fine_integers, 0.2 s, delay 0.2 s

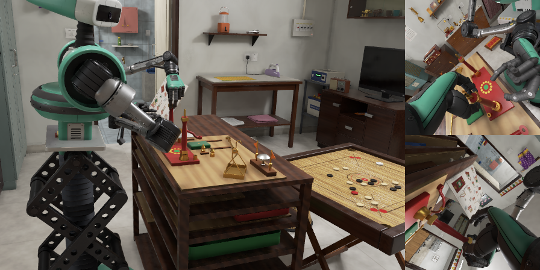R 325 218 169, 100 2 -1, -2 100 0, 48, tips 15 15 124, 24 78 126, 6 79 125, -10 40 66, -22 39 60. L 399 217 209, 0 -1 -100, 6 100 -1, 20, tips 16 -27 124, 24 -62 125, 7 -62 125, -10 -43 56, -22 -42 51. Base. Camera -61 -1365 563, 35 89 -29, 94 -35 3
32453,21796,16897,-165,15762,88,4826,1466,1518,12429,2350,7830,12565,625,7856,12500,-1038,3995,6638,-2160,3898,5978,39872,21702,20933,987,31377,-87,1967,1556,-2732,12437,2372,-6235,12512,675,-6165,12519,-1045,-4315,5562,-2214,-4196,5081,0,0,0

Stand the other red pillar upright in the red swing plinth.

32443,21794,16901,-165,15760,87,4791,1487,1609,12451,2391,7832,12583,621,7786,12517,-1004,4007,6681,-2137,3897,5979,39759,21708,20063,847,31313,-129,503,1700,-4760,11820,2241,-5348,12186,605,-5103,12128,-1068,-4346,5550,-2157,-4153,5116,11,-18,-2
